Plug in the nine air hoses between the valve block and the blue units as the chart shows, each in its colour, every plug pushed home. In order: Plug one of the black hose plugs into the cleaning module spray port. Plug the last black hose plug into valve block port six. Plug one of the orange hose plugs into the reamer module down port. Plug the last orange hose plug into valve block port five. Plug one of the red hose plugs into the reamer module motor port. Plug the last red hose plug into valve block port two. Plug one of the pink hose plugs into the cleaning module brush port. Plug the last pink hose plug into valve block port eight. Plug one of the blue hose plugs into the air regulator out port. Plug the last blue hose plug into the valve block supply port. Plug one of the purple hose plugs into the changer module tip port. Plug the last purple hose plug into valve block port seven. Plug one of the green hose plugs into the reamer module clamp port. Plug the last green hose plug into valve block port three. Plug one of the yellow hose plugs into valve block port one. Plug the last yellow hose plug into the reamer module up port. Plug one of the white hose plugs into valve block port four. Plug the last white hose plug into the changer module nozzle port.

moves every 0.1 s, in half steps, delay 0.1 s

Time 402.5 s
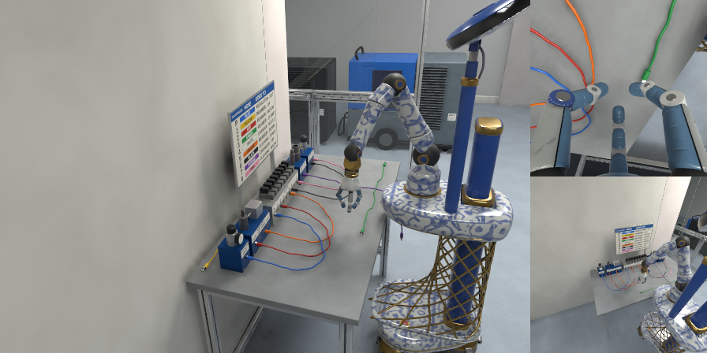C527 R576750644495600496582502442033t500476647i521512647m478513647e623629679

R524508390503472495500
R523518399502474496500
R520528411503476497500
R514536442503480497500
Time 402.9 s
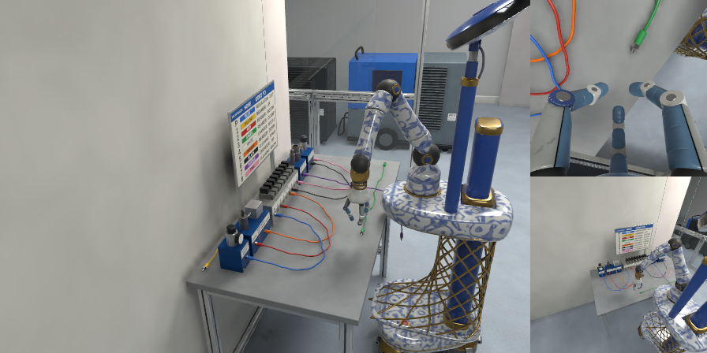C527 R581753622499600499592500460033t500476647i521512647m478513647e613634669

R507538474502486499500
R502524496
R501510502
hold
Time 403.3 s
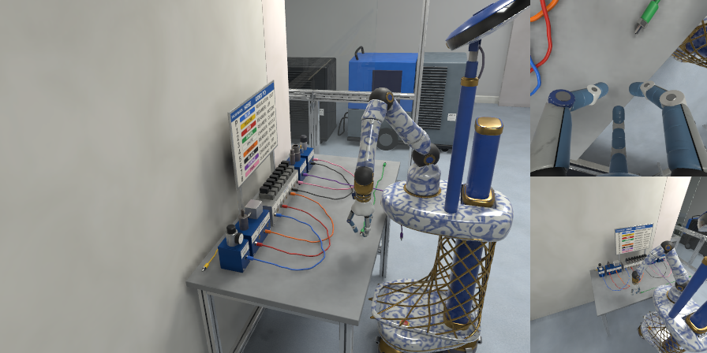C527 R582759616500600500595500467033t500476647i521512647m478513647e608638666

hold
R501488507
R504476515
R505474519
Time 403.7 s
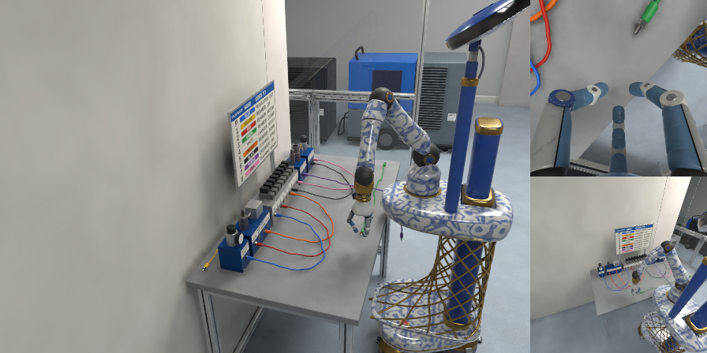C527 R582758617500600500595500468033t500476647i521512647m478513647e610636667

R505478516
hold
R500496503
hold
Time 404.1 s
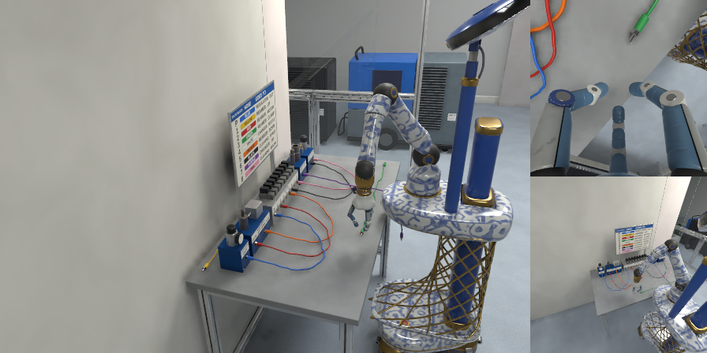C527 R583755620499600500595500467033t500476647i521512647m478513647e613634669

hold
hold
B494500500
B485500500
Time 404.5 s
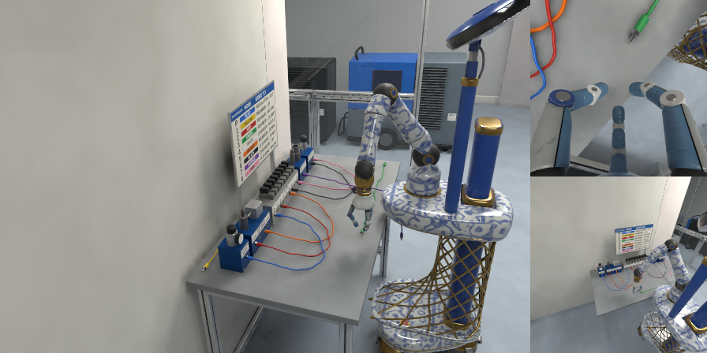C527 R583755620500600500595500467033t500476647i521512647m478513647e613634669

R504498499 B474501500
B464501500
B454501500
B446501500
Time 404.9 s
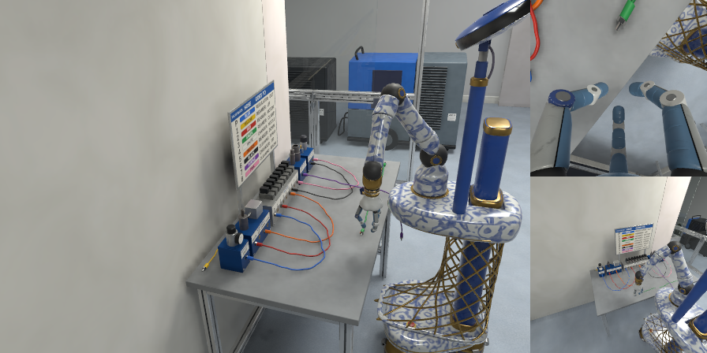C527 R594755615500600500595500467033t500476647i521512647m478513647e627634663

B439502500
B435502500
B433502500
B431501500
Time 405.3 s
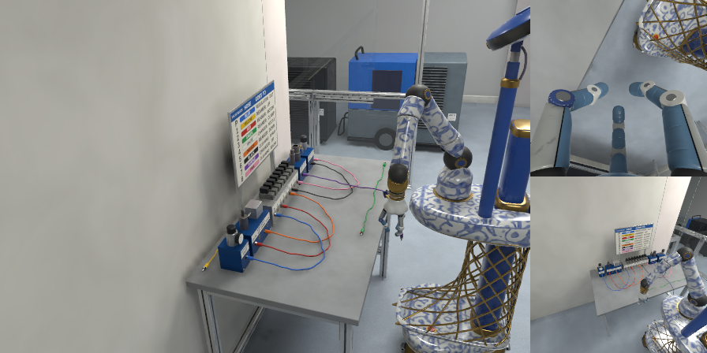C527 R618755605500600500595500467033t500476647i521512647m478513647e652634653

B432501500
B435502500
B440502500
B446501500
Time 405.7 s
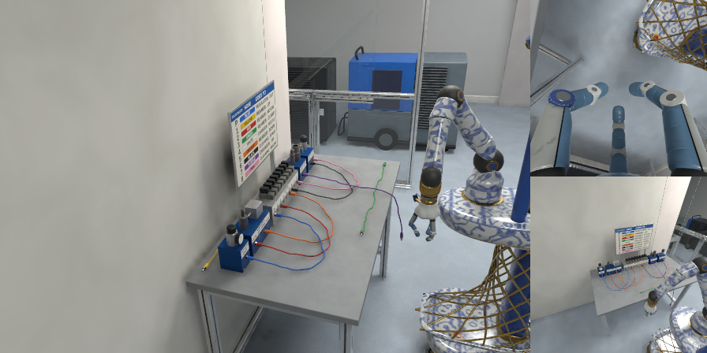C527 R645754593500600500595500467033t500476647i521512647m478513647e677634642

B453501500
B463501500
B473501500
B484500500
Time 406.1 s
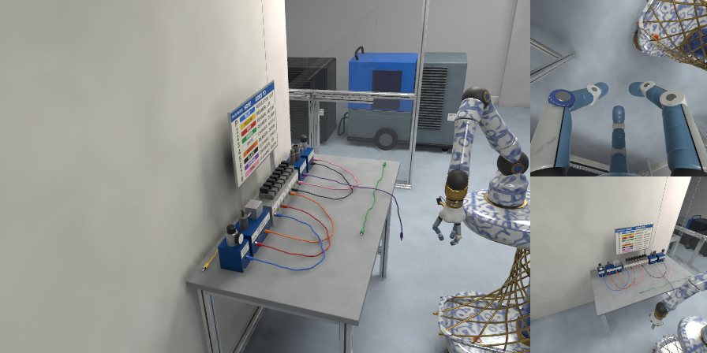C527 R662754586500600500595500467033t500476647i521512647m478513647e692634635

hold
hold
hold
hold
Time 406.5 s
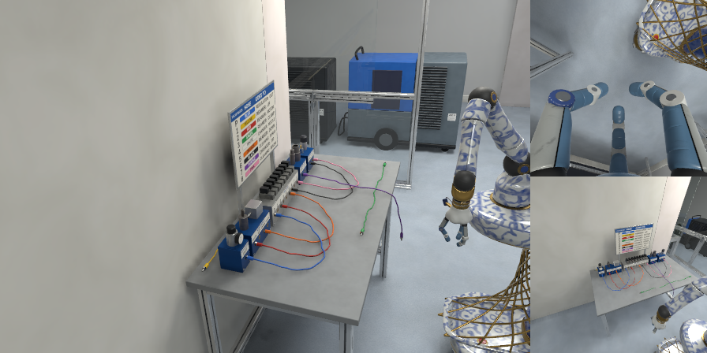C527 R664755586500600500595500467033t500476647i521512647m478513647e693634635

R501502520509498498500t500499500i501500500
R497506541518496493500t500497500i502501500m499501500
R495512561526494491500
R497514575531492490500
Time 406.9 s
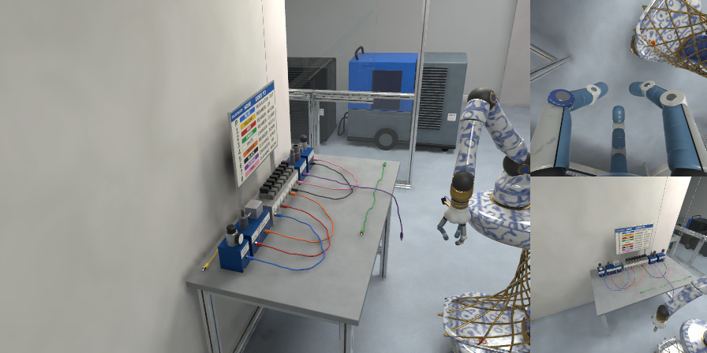C527 R664755591503600508595500469035t500474647i522513647m478513647e692636635

R496514581534492491500
R496514581536492491500
R495516582538492492500
R497516582536490491500
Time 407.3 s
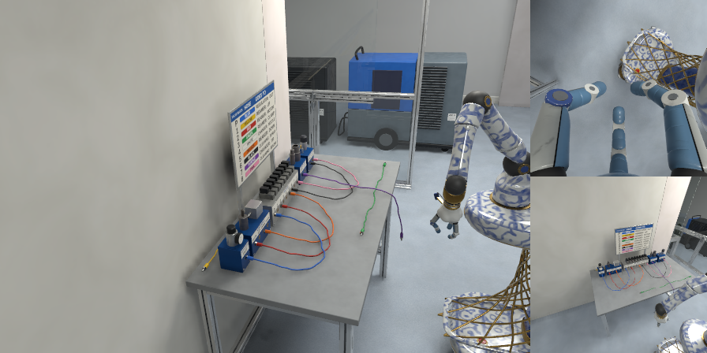C527 R663758609509594532597500475037t500473647i523513647m477513647e687639633

R497516582538490492500
R497516582538492492500
R497516582536492494500
R496516583537490495500
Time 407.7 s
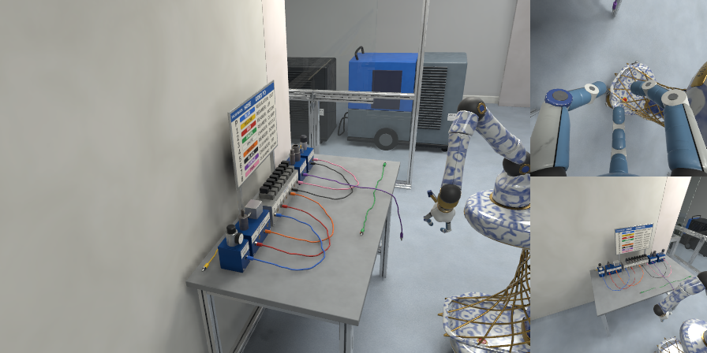C527 R662762627512582556598499480037t500473647i523513647m477513647e681645631

R497516582537490495500
R497516582537490495500
R497516582536490497500
R499518581536490497500
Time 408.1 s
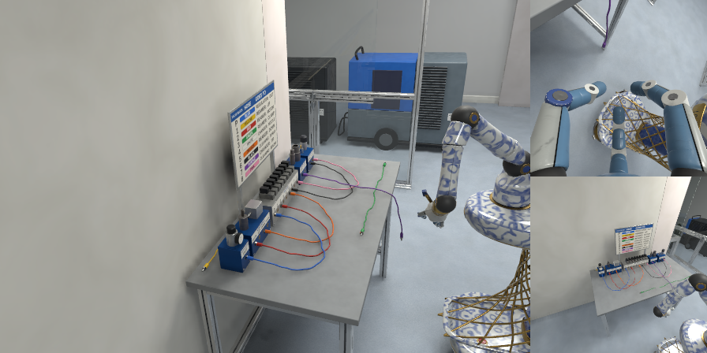C527 R662765645511565576599500487037t500473647i523513647m477513647e675653627

R499518581537492498500
R499518584537492498500
R499518584537490498500
R497518585537490498500
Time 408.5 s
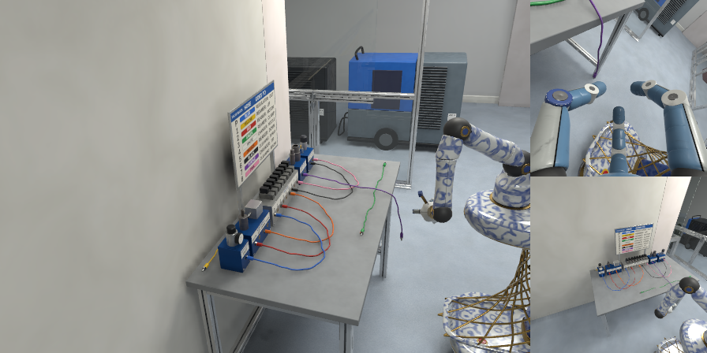C527 R661768663508542590600500492037t500473647i523513647m477513647e667665624

R499518584538490500500
R499518584536490499500
R498518579534490501500e473584502
R498516574531490500500e477582506
